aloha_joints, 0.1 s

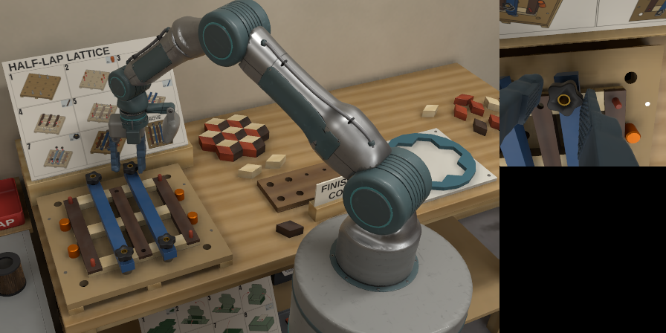R joints -28 55 76 0 49 -131, 619 316 98, 0 0 -100, -36 -93 0, 47. Torso joints 298. Base. Camera -655 604 1077, 72 -34 -60, -41 -91 2
[-0.491, 0.959, 1.326, 0.006, 0.855, -2.291, 0.52, 0.298, 0.000, 0.000, 0.000]

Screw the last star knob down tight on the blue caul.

[-0.486, 0.973, 1.295, 0.000, 0.870, -2.677, 0.34, 0.298, 0.000, 0.000, 0.000]
